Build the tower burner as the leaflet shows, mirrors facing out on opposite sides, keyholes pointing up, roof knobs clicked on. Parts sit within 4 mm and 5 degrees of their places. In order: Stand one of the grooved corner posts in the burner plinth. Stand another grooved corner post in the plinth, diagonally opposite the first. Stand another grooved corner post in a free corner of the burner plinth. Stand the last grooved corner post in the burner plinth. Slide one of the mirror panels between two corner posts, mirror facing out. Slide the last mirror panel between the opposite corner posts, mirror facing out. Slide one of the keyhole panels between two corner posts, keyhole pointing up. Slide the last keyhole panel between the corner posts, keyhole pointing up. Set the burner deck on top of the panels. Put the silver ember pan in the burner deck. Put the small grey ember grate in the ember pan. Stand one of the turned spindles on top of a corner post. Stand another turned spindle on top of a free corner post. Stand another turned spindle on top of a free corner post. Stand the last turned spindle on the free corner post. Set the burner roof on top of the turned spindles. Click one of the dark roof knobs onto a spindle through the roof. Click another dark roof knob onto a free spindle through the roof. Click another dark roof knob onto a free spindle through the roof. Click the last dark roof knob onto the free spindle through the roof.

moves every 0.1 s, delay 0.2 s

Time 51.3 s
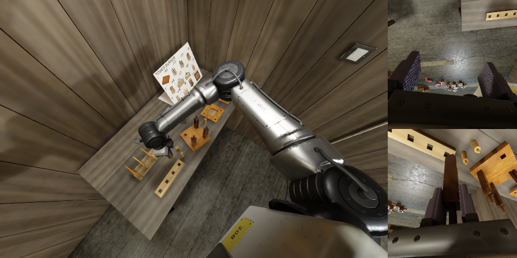C563 R469648301514599501491501600023e531576337 L396547210500600500576500565094e397528133 E460563

R517508548501482500500
R517510548500481500500
R517515547500482500500
R516520544500483500500
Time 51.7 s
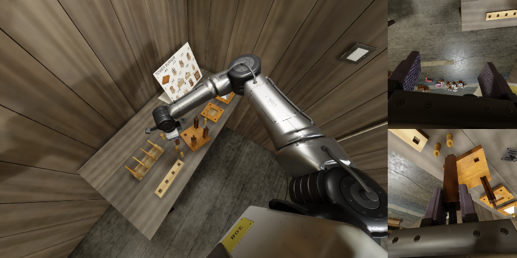C563 R476651322513599505465500593023e543574341 L396546210500600499576500565094e397528133 E460563

R513527535501487500500
R510531526501491500500e504511499
R506526514500495500500
R502517506
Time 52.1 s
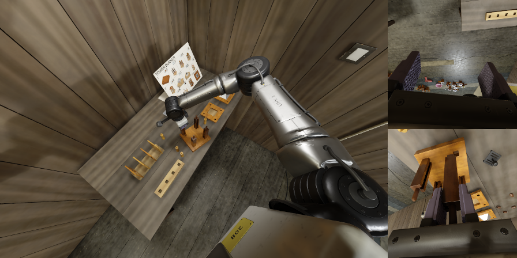C563 R483659341512599508443500582023e551577342 L396546210500600499576500565094e397528133 E460563

R500509501
hold
hold
hold
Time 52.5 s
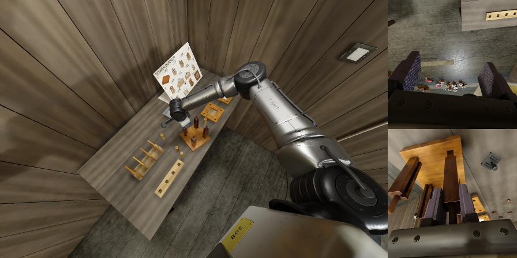C563 R485668345511599508440501580023e550581341 L396546210500600499576501565094e398528133 E460563

R499501500500499500500
R499503499
R500505498
R500505499
R500505500
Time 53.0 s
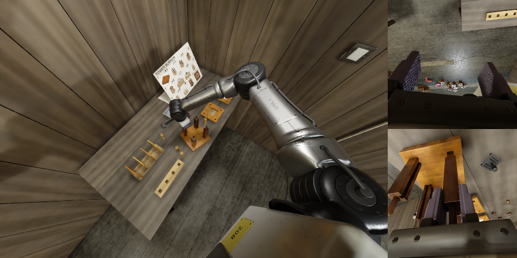C563 R484668344511599508439500579023e550581341 L396546210500600499576501565094e398528133 E460563

R500505500
R500505500
R500505500
R500505500
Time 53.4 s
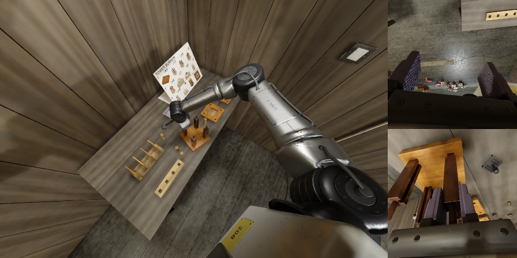C563 R484671344511599508439500579023e549583341 L396546210500600499576501565094e398528133 E460563

R500505500
R500505500
R500505500
R500505500
